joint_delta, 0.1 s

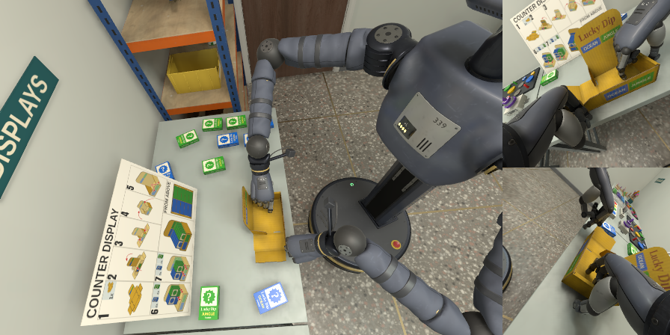R joints 76 47 -104 102 87 -33 -20, 488 -111 16, 1 0 -100, 33 94 1, 39, tips 15 10 125, 15 84 125, 6 44 74, -10 41 66, -22 39 59. L joints 36 38 -60 118 26 -68 55, 473 64 33, -1 -18 -98, -96 28 -4, 0, tips 21 -44 80, 17 -48 125, 6 -43 74, -10 -40 67, -22 -39 60. Torso joints 687. Base. Camera 590 194 829, -11 -49 -87, -91 39 -11

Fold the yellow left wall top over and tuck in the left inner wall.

R498493496493497496503503t500501499i500505500m500499500r500500500l501500500 L508473496481495490499500t501500500i500500500m500500500r500500500l500500501 B500500500
